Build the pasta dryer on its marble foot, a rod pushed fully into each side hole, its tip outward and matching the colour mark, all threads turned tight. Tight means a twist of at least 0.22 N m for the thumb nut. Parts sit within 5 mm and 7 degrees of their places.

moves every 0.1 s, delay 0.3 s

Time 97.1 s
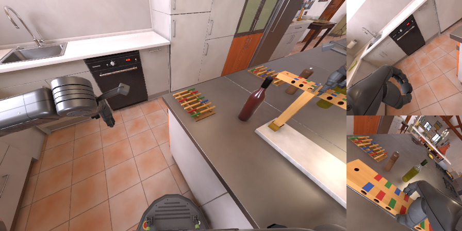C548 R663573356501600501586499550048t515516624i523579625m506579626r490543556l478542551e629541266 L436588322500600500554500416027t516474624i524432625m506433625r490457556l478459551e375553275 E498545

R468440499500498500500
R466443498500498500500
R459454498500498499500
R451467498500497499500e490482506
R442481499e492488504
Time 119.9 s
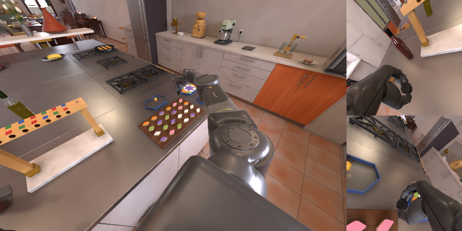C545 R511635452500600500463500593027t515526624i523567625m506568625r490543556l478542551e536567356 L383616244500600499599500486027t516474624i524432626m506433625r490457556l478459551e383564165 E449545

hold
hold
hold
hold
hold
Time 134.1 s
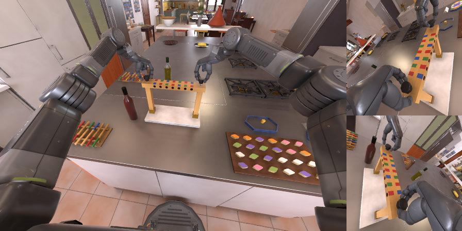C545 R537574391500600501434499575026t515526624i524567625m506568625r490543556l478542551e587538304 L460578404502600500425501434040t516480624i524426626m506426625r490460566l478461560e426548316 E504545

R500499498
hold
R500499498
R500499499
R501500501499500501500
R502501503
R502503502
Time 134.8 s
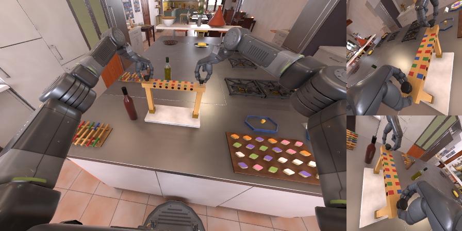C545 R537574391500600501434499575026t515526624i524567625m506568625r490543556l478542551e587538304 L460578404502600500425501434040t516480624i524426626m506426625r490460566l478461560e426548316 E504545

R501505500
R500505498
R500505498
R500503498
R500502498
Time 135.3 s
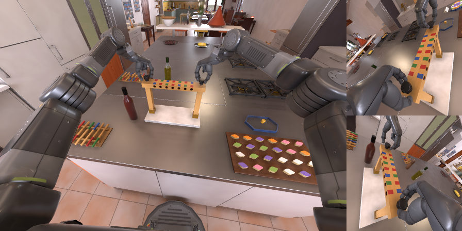C545 R537576392499600500434499575026t515526624i524567625m506568625r490543556l478542551e586539304 L460578404502600500425501434040t516480624i524426626m506426625r490460566l478461560e426548316 E504545

hold
R501502499
R500499499
hold
hold
hold
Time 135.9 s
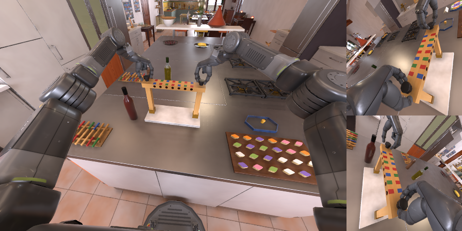C545 R537577392499600501434499575026t515526624i524567625m506568625r490543556l478542551e587540305 L460578404502600500425501434040t516480624i524426626m506426625r490460566l478461560e426548316 E504545

hold
hold
R501500498500518500500
R501500499500535500500
R500500498501542500500
R499500498500541500500e491478498
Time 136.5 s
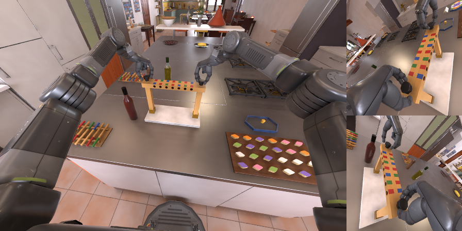C545 R537577392499600500435499576026t515526624i524567625m506568625r490543556l478542551e586540305 L460578404502600500425501434040t516480624i524426626m506426625r490460566l478461560e426548316 E504545

R499500499500543501500
R500500499500547500500
R500500499500549500500
R500500499500550500500e454492511
R499500499500546500500
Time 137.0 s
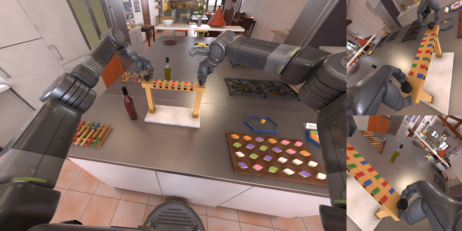C545 R537577392500600501502499600026t514526624i524567625m506568625r490543556l478542551e586530303 L460578404502600500425501434040t516480624i524426626m506426625r490460566l478461560e426548316 E504545

R500500498500542500500
R500500498500536501500
R501500499500531500500
R500499499500527500500
R500500498500524500500t501509498i499496499m500496499
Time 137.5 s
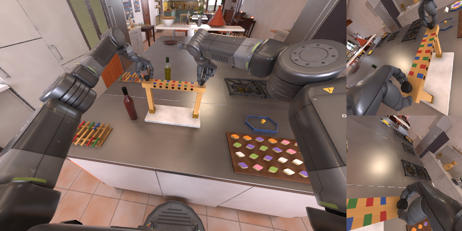C545 R538577392500600501572499569026t514526624i524567625m506568625r490543556l478542551e566527307 L460578404502600500425502434040t516480624i524426626m506426625r490460566l478461560e427548316 E504545

R501500497500515500500t500503500i500499500m500499500
R501500497500506500500t500499500i500501500m500501500
Rt501499500i500501500m500501500
Rt501498500i500502500m500502500
Rt501497500i500502500m500502500
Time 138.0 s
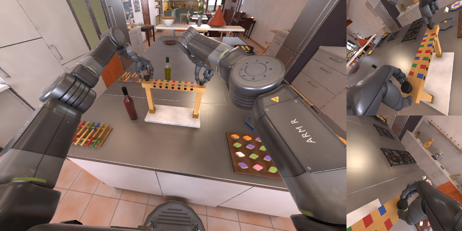C545 R538577392501600501593499536028t513525624i524567625m506569626r490543556l478542551e546535309 L460578404502600500425502434040t516480624i524426626m506426625r490460566l478461560e427548316 E504545

Rt500495500i500506500m500504500r500499502l500499501
Rt500496500r500498504l500499504
Rt501498500r500498507l500499503
Rt501499500l501499505
Ri499500500m501501500l500500503
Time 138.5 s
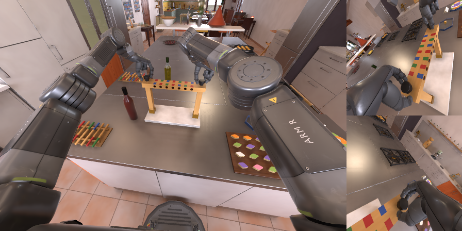C545 R537578392501600501593499536037t514521624i524572626m506573626r490542557l478541551e545535309 L460578404502600500425501434040t516480624i524426626m506426625r490460566l478461560e427548316 E504545

Rr500500502l500500503
Rr500500502
Rr500500502
Rr500500502l501500501
hold
hold
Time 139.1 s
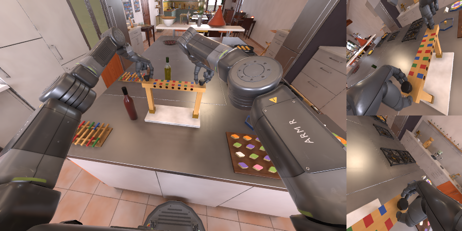C545 R537578392501600501593499537040t515519624i523574625m507575626r490541564l478540558e545535309 L460578404502600500425502434040t516480624i524426626m506426625r490460566l478461560e427548316 E504545

Rl500499501
R502500496
hold
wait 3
R501499498500502500500 L501499497500502500500
R502499498e491509501
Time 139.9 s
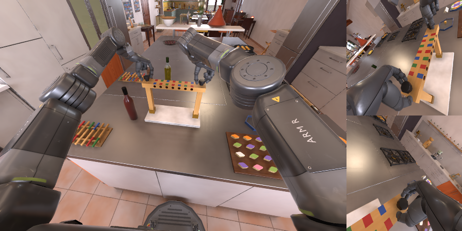C545 R537578392501600501593499536040t515519624i523574625m507575626r490541566l478539559e546535309 L460578404502600500425502434040t516480624i524426626m506426625r490460566l478461560e426548316 E504545

R502499497500494500500e516504503 L501498498500495501500
R503499497500484500500 L502498498500487501500
R503498497500479501500 L503499497500482501500
R502496497500477501500 L503498496501481501500
R501496497500477501500 L502498497501481501500
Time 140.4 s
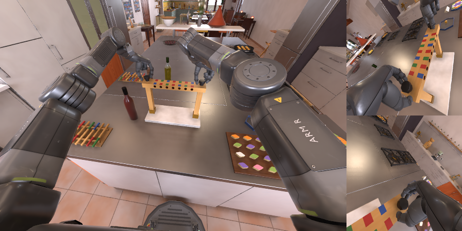C545 R538578392501600500591499541040t515519624i523574625m507575626r490541566l478539559e547536309 L460578404502600500427501431040t516480624i524426626m506426625r490460566l478461560e427548315 E504545

R500498498500468500500 L501498498500474501500
R501499499499456500500 L501499498499463500500
R502500499499446500500 L501499498500454500500
R502499498500441501500 L502498498500450500500e512490503
R502499498500442501500 L502497499501452500500
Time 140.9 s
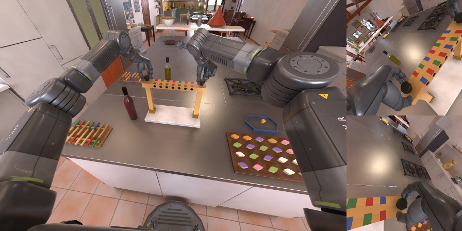C545 R538577392501600500555500583040t515519624i523574625m507575626r490541566l478539559e573533307 L460578403500600500466500406040t516480624i524426626m506426625r490460566l478461560e418550313 E504545

R502499499501446501500 L502498499500455500500
R501500500500450501500t500502500i500497500m500496500 L501499499500458500500t499497500i500503500m500502500
R500499500500452501500t500505500i500495500m500494500 L500499499500459500500t499495500i500505500m500504500
R499499499500453500500i500495500m500494500 L499499499500460500500i500505500
R499499498501461500500t500504500i500495500m500494500 L499499498500468500500t500496500i500506500m500504500
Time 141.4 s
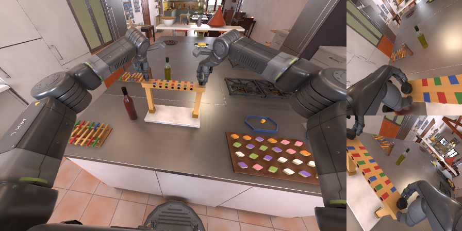C545 R538577392500600500471500596040t515519624i523574625m507575626r490541566l478539559e587539304 L460577403500600500538500407039t516480624i524426626m506426625r490460566l478461560e423547315 E504545

Rt500503500i500494500 Lt500496500i500505500m500504501
R499499497501503500500t500499500i500499500m500499499e502497499 L499499498500505500500t501501500i500501500m500504501e495498500
R499499497500526499500t501511497i500495498m500495497r500500499l501500499 L499499498500527500500t501495499i500504499m500501500e465502498
R499499498500541500500t502523493i499490497m499490496r500500497l501500497 L498499497500541500500t502483495i499510497m500505497r500500498l501500498
R499499498500547500500t503529490i498486496m499487495 L498500497500547500500t502472491i498514496m500510495r500500497
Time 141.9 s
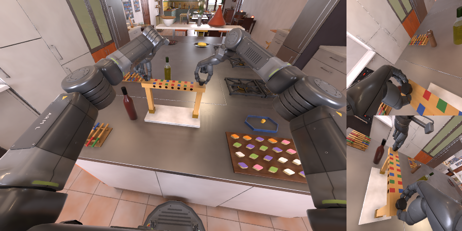C545 R537577392499600500423500564029t515524624i524568626m507567626r490541566l478539559e582545306 L460577403500600500577500436029t514476625i524432626m506432626r490460566l478461560e442543317 E504545

R499499499500548500500i498486496m499486495r500500497l501500497 L499500498500548499500i498514496r500500497l501500497
R499499499500549500500t504527491i498485496r500500497e486490504 L500499499500549499500t501475492i498515496m500510496r500500497
R500499499500549500500t504526491i498486496l500500498 L500499499500550500500t501476493r500500497l501500497e479505493
R499499499500550501500t504522494i498489497m500489496r500500498 L500499499500551500500t501480494i498512497m500508497l500500498
R500499499500547500500t502510498i499495499m500496499r500501500 L500499499500547500500t501491498i499505499m500503499r500499500l500499500
